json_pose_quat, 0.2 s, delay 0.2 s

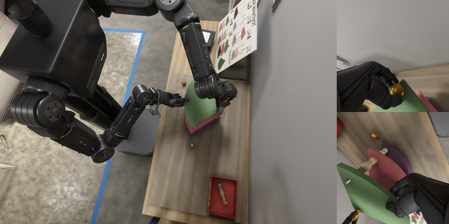R 461 -5 235, 97 25 3, 1 9 -100, 7, tips 13 31 103, 19 50 105, 5 51 105, -9 36 47, -18 35 43. L 618 8 266, 1 -1 -100, -82 -57 0, 23, tips 13 -20 104, 20 -55 106, 5 -56 105, -8 -34 56, -18 -33 50. Base. Camera 491 -308 941, -14 32 -94, 98 17 -8
{"right": {"position": [0.461, -0.005, 0.235], "rotation": [0.585, -0.531, 0.449, -0.418], "gripper": 0.007, "thumb": [0.013, 0.031, 0.103], "index": [0.019, 0.050, 0.105], "middle": [0.005, 0.051, 0.105], "ring": [-0.009, 0.036, 0.047], "little": [-0.018, 0.035, 0.043]}, "left": {"position": [0.618, 0.008, 0.266], "rotation": [0.001, 0.887, -0.461, 0.004], "gripper": 0.023, "thumb": [0.013, -0.020, 0.104], "index": [0.020, -0.055, 0.106], "middle": [0.005, -0.056, 0.105], "ring": [-0.008, -0.034, 0.056], "little": [-0.018, -0.033, 0.050]}, "base": [0.000, 0.000, 0.000]}

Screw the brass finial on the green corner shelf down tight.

{"right": {"position": [0.461, -0.005, 0.236], "gripper": 0.000, "thumb": [0.015, 0.047, 0.096], "index": [0.019, 0.042, 0.102], "middle": [0.004, 0.043, 0.101]}, "left": {"rotation": [0.002, 0.721, -0.693, 0.002], "gripper": 0.005, "thumb": [0.013, -0.031, 0.102], "index": [0.019, -0.049, 0.104], "middle": [0.005, -0.053, 0.104], "ring": [-0.008, -0.034, 0.053], "little": [-0.018, -0.033, 0.048]}}
